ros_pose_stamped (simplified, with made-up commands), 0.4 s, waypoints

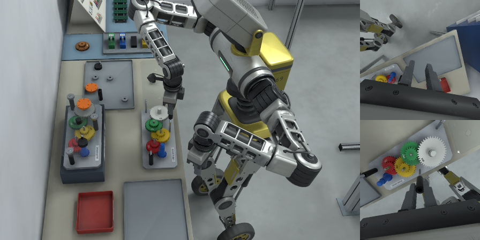R 295 -36 1003, 0 0 -100, -52 -85 0, 17. L 333 325 1122, 0 0 -100, 80 59 1, 26. Base. Camera 726 1016 2261, -27 -60 -76, -93 36 5
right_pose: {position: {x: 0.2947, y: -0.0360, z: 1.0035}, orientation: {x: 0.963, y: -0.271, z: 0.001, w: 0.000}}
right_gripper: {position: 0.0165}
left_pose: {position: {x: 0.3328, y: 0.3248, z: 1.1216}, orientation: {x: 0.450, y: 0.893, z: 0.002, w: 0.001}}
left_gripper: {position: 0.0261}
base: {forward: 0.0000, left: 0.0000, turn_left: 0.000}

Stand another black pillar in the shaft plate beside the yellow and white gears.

right_pose: {position: {x: 0.2949, y: -0.0370, z: 0.9685}, orientation: {x: 0.963, y: -0.270, z: 0.000, w: 0.000}}
right_gripper: {position: 0.0000}
left_pose: {position: {x: 0.3330, y: 0.3249, z: 1.1214}, orientation: {x: 0.450, y: 0.893, z: 0.002, w: 0.001}}
base: {forward: -0.0001, left: 0.0000, turn_left: 0.000}
